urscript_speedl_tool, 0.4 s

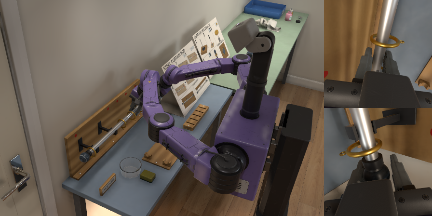R -29 939 1520, -57 77 29, -68 -64 36, 46. L -93 926 1359, -34 93 16, 82 38 -43, 24. Base. Camera 1073, 2 55 83, 100 -4 0

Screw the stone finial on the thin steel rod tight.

speedl(in_tool([0.001, -0.017, -0.058, 0.00, 0.00, 0.00]), a=5) # right
rq_move(131) # right
speedl(in_tool([0.000, 0.000, 0.000, 0.00, 0.00, 0.00]), a=5) # left
rq_move(191) # left
set_base([0.000, 0.000, 0.000])
